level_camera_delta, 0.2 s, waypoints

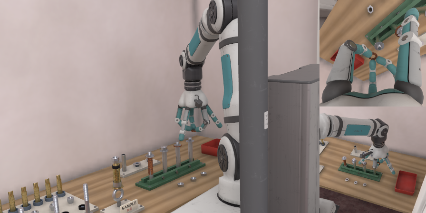R 103 387 1400, 0 100 0, -67 0 74, 16, tips 0 -16 133, 99 -33 140, 10 14 133, -9 13 133, -100 -32 140. Camera 1337, -1 20 98, 100 5 0

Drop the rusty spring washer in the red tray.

R572496556500528500485t500503498i500500500m498497498r502497498l499499499
